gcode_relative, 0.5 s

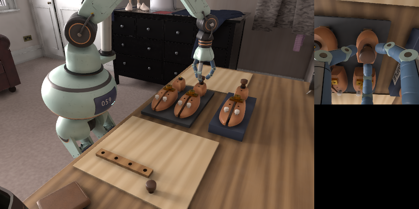R 392 318 107, 0 0 -100, 90 -44 0, 40, tips 0 -28 146, 26 11 146, -22 16 146. Base. Camera 701 -684 538, -42 76 -49, 88 48 0

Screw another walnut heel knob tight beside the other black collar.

G91 G1 X3.1 Y-26.0 Z31.4 A0.0 B0.0 C10.2 S42.8
M100 (index) -1.4 0.5 0.4
M100 (middle) -1.3 0.2 0.6
